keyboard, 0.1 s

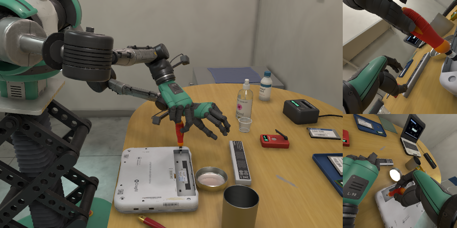R 28 447 846, -2 100 -1, 64 0 -77, 14, tips 17 32 124, 24 58 125, 6 63 124, -10 43 56, -22 42 51. L 153 504 901, 68 69 -25, -47 67 57, 44, tips 15 -17 124, 23 -76 125, 6 -76 125, -10 -40 66, -22 -39 59. Camera 574, 0 43 90, 100 0 0

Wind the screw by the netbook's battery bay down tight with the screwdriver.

R> q11 x13 thumb 0 2 -1 middle 0 -1 -1
